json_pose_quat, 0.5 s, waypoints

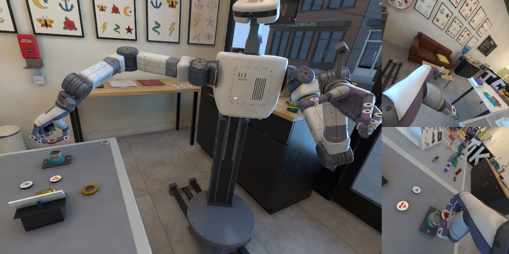R 385 -723 82, 0 0 -100, 45 -89 0, 15, tips 17 26 106, 18 67 108, 6 45 65, -10 41 58, -22 41 52. L 560 68 328, 52 -80 -29, -84 -53 -4, 96, tips 15 12 123, 21 -106 124, 4 -106 125, -13 -107 122, -28 -104 102. Base. Camera 969 -234 449, -91 -1 -41, -4 100 7
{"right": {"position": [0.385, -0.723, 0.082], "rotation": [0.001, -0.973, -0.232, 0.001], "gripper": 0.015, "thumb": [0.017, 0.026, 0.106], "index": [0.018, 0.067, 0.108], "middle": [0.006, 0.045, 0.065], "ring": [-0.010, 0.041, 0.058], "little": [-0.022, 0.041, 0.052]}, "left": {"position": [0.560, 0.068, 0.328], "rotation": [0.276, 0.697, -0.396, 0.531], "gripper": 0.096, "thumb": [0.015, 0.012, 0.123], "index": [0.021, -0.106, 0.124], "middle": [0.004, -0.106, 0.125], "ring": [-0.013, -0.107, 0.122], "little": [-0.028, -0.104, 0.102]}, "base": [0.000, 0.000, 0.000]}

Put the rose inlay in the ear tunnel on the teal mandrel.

{"right": {"position": [0.386, -0.725, 0.075], "rotation": [-0.002, -0.968, -0.249, 0.000], "gripper": 0.000, "thumb": [0.017, 0.029, 0.105], "index": [0.017, 0.063, 0.106], "middle": [0.006, 0.044, 0.065], "little": [-0.021, 0.040, 0.053]}}
